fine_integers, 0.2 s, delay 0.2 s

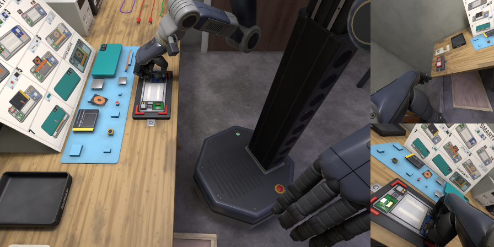R 370 -180 871, -5 3 -100, 89 -46 -6, 6, tips 18 32 106, 18 62 108, 7 43 74, -10 40 66, -22 41 58. L 334 359 1116, 0 0 -100, -100 0 0, 96, tips 15 12 123, 21 -106 124, 4 -106 125, -13 -107 122, -28 -104 102. Base. Camera 536 389 1420, -26 -53 -81, -89 45 -1
37031,-17959,87076,-26315,-16073,443,591,1798,3205,10647,1772,6244,10816,666,4348,7355,-987,3985,6584,-2199,4051,5780,33405,35901,111644,22198,-22178,-8,9600,1502,1200,12308,2110,-10567,12423,400,-10620,12530,-1255,-10690,12154,-2815,-10437,10222,0,0,0

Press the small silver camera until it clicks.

36934,-17983,85615,-26322,-16065,468,635,1790,3210,10645,1745,6238,10819,661,4374,7343,-988,3983,6626,-2153,3949,5919,33416,35917,111636,22207,-22189,-10,9600,1501,1200,12308,2110,-10567,12423,400,-10620,12530,-1255,-10690,12154,-2815,-10437,10222,4,-4,-2
